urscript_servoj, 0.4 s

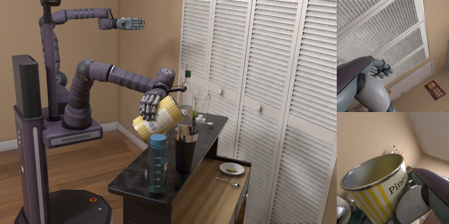R joints -62 -29 -103 82 -116 89 112, 111 -914 211, -35 -48 -80, -65 -49 58, 104, tips 17 -16 140, 20 102 140, 4 103 141, -13 101 136, -27 95 121. L joints -20 -8 -9 98 74 47 1, 493 37 456, -8 -99 10, -100 8 -4, 114, tips 15 24 137, 21 -109 141, 4 -109 141, -13 -110 136, -28 -111 118. Torso joints 520. Camera -572 -2038 742, 51 78 -35, 85 -53 5
servoj([-1.0835, -0.5071, -1.8050, 1.4262, -2.0189, 1.5506, 1.9478]) # right
rq_move(24) # right
set_thumb([0.017, -0.016, 0.140]) # right
set_index([0.020, 0.102, 0.140]) # right
set_middle([0.004, 0.103, 0.141]) # right
set_ring([-0.013, 0.101, 0.136]) # right
set_little([-0.027, 0.095, 0.121]) # right
servoj([-0.3503, -0.1331, -0.1538, 1.7041, 1.2832, 0.8166, 0.0243]) # left
rq_move(0) # left
set_thumb([0.015, 0.024, 0.137]) # left
set_index([0.021, -0.109, 0.141]) # left
set_middle([0.004, -0.109, 0.141]) # left
set_ring([-0.013, -0.110, 0.136]) # left
set_little([-0.028, -0.111, 0.118]) # left
set_torso([0.520])

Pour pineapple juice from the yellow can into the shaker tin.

servoj([-1.1714, -0.5267, -1.9112, 1.3998, -2.0880, 1.5847, 1.8257]) # right
rq_move(58) # right
set_thumb([0.016, 0.018, 0.146]) # right
set_index([0.020, 0.077, 0.140]) # right
set_middle([0.005, 0.088, 0.140]) # right
set_ring([-0.013, 0.097, 0.136]) # right
servoj([-0.3498, -0.1332, -0.1548, 1.7048, 1.2842, 0.8178, 0.0231]) # left
